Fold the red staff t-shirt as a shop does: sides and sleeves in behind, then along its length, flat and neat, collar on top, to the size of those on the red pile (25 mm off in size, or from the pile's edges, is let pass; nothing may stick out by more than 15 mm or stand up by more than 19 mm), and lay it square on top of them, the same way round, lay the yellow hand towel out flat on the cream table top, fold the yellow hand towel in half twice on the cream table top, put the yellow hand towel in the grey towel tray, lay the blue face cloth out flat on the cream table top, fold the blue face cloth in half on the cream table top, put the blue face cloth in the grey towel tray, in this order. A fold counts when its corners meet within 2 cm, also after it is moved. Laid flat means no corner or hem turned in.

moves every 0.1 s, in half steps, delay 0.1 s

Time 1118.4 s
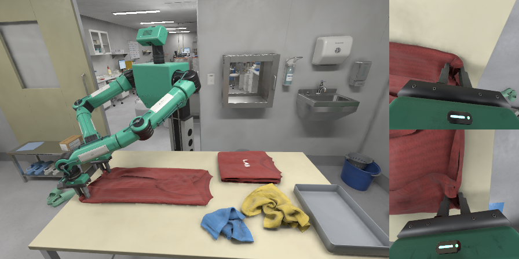C525 R358664464514599499401514508023e305581540 L354664415513599499401513507024e431584448

R510504501 L516506499500500493500
R508506502500498500496 L516506499499500494495
R508506502
R508504502501500502492 L516506499501500497492
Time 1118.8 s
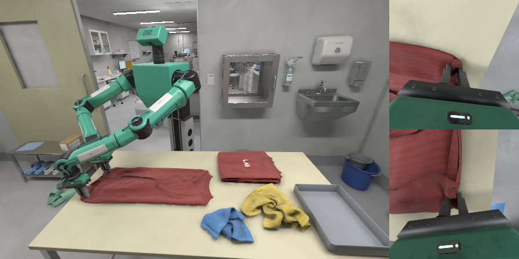C525 R360664464515599498401515507017e306581540 L355664415516599498402516507016e430583450

R511504503501500502492 L518504498501500497492
R510506501 L513504499
L510506501
hold
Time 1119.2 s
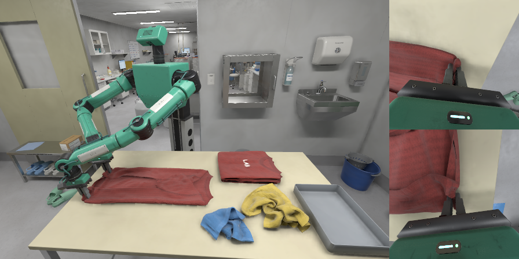C525 R361664463514599498401514507009e306582539 L357664415518598499402518507008e431584449

hold
R504508502
hold
R504506502
L506508501
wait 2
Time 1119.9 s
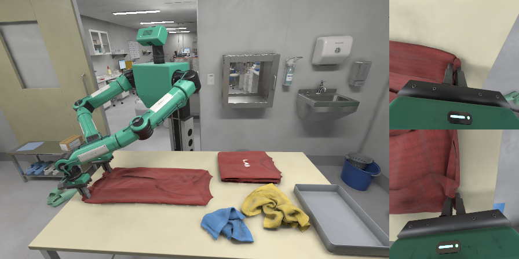C525 R361664463514599498401514507009e306582539 L357664415518598498402518507008e431584449

R504500502501500502500 L507500500499500503500
R505494504502500503500 L510492501501500506500
R509484504501500506500 L514480500501498509500
R515476502501500509500 L518472498500498512500
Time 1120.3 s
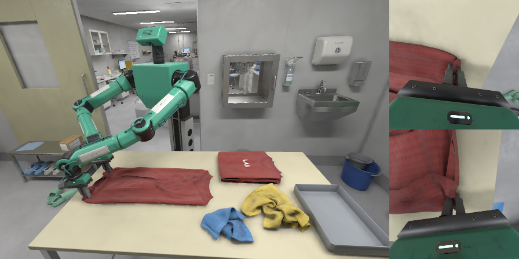C525 R362662464512599499401512507008e306581538 L358662415514599499401514507008e437585444

R520472502501500509495 L522470501502500511500
R522474501500500507500 L524472501501500509500
R523476500501500506500 L523474500501500509500
R525476498501500506500 L525476498501500506500
